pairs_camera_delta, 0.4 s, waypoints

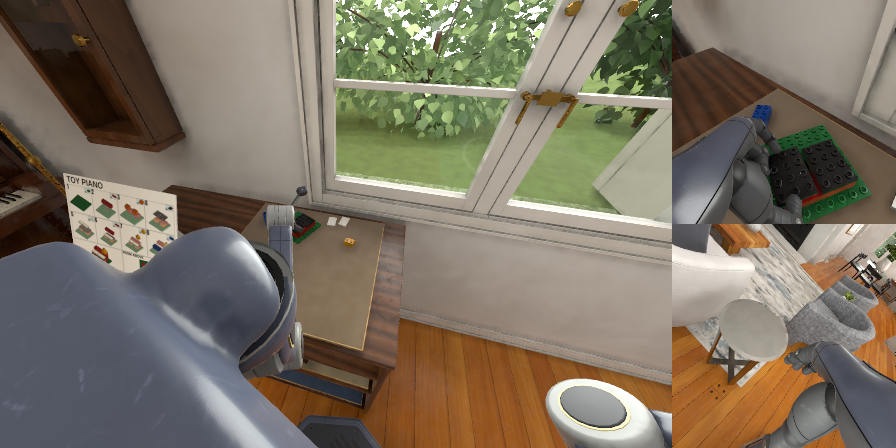R 527 378 116, 2 72 69, 2 69 -72, 96, tips 15 -12 123, 21 106 124, 4 106 125, -13 107 122, -28 104 102. L -156 4 835, 33 39 86, 77 42 -48, 35, tips 16 -12 112, 15 -81 113, 6 -45 63, -11 -43 57, -22 -42 52. Base. Head 48 43. Camera 1410, 0 -73 -68

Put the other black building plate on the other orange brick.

R: position x=+0 y=+0 z=+0 rotation rx=+0.1 ry=+0.0 rz=+0.0 | L: position x=+4 y=+3 z=+8 rotation rx=-0.1 ry=+0.0 rz=+0.8 grip=-15 thumb thumb_x=+1 thumb_y=-18 thumb_z=-4 index index_x=+2 index_y=+17 index_z=-5 middle middle_x=+0 middle_y=+0 middle_z=+1 ring ring_x=+0 ring_y=+0 ring_z=+0 little little_x=+0 little_y=+0 little_z=+0 | base forward=+0 left=+0 turn_left=+0.0 | head pan=-0.2 tilt=+0.0
